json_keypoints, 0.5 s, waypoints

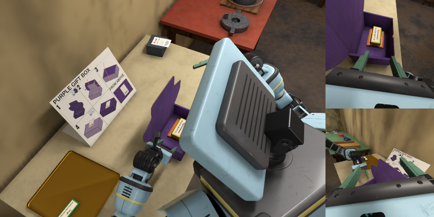R 473 -90 401, 20 97 -14, 92 -14 37, 110. L 421 89 127, 36 -69 -62, -89 -46 0, 59. Base. Camera -29 380 1107, 52 -30 -80, -51 -86 0
{"right": {"points": [448.9, -206.6, 417.7, 413.4, -81.4, 376.6, 532.6, -99.0, 425.2]}, "left": {"points": [378.4, 172.7, 201.7, 386.2, 71.2, 126.8, 456.7, 107.7, 126.7]}, "base": [0.0, 0.0, 0.000]}

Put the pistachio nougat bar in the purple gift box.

{"right": {"points": [449.3, -206.6, 417.6, 413.7, -81.5, 376.5, 533.0, -99.1, 425.1]}, "left": {"points": [379.8, 352.5, 201.5, 380.0, 263.5, 111.8, 450.8, 299.2, 111.6]}, "base": [0.0, -0.2, 0.000]}
